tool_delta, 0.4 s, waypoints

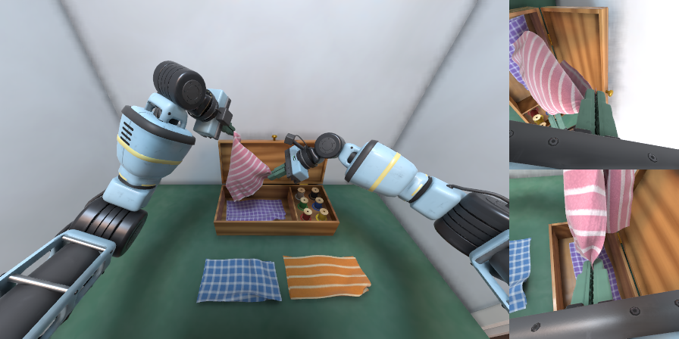R 60 378 448, -72 67 19, 5 -22 97, 2. L -74 222 477, 31 72 62, 29 -69 66, 2. Base. Head 0 38. Camera 609, 0 62 79, 100 0 0

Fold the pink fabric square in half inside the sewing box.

R494513476491480494498 L507493508504507492498 B500500500 E499500
